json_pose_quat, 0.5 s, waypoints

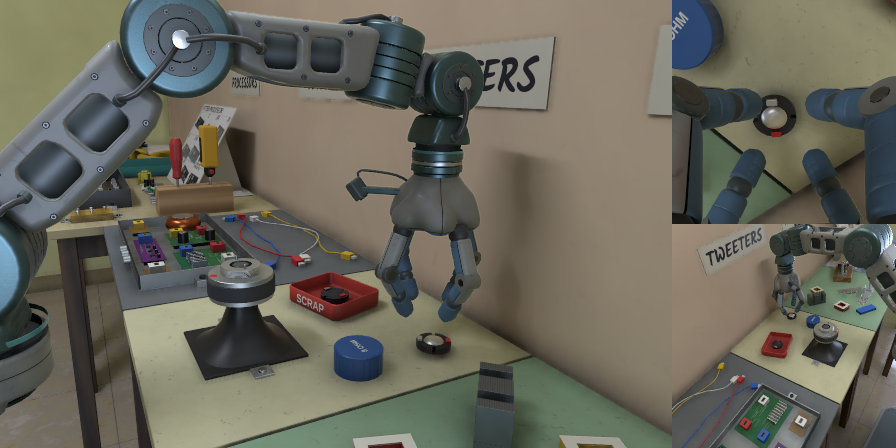R 703 5 66, 0 0 -100, 99 16 0, 51, tips 0 -35 157, 35 0 157, 0 35 157, -35 0 157. Base. Camera 381 -520 318, 34 91 -25, 94 -35 1
{"arm": {"position": [0.703, 0.005, 0.066], "rotation": [0.001, -0.648, -0.762, -0.001], "gripper": 0.051, "thumb": [0.000, -0.035, 0.157], "index": [0.035, 0.000, 0.157], "middle": [0.000, 0.035, 0.157], "ring": [-0.035, 0.000, 0.157]}, "base": [0.000, 0.000, 0.000]}

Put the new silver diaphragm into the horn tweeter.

{"arm": {"position": [0.707, -0.003, 0.050], "rotation": [-0.001, -0.600, -0.800, 0.000]}}
